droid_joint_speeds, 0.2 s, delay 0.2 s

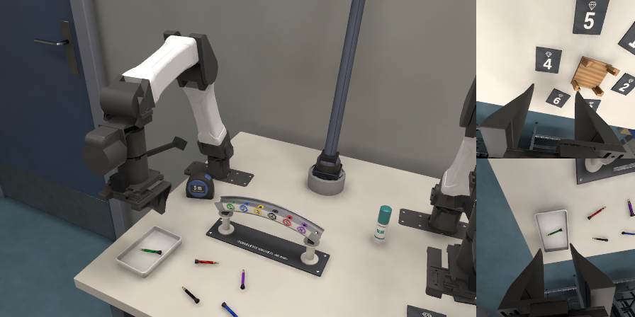R joints 0 21 79 76 89 4, 398 -294 122, 7 2 -100, 7 100 2, 50. L joints 1 23 77 80 91 1, 394 296 124, 2 2 -100, 0 100 2, 75. Camera 966 140 651, -79 -33 -51, -39 92 0

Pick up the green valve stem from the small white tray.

[-0.07, 0.02, 0.09, -0.10, 0.03, 0.63, 0.65, 0.00, 0.00, 0.00, 0.00, 0.00, 0.00, 0.00]
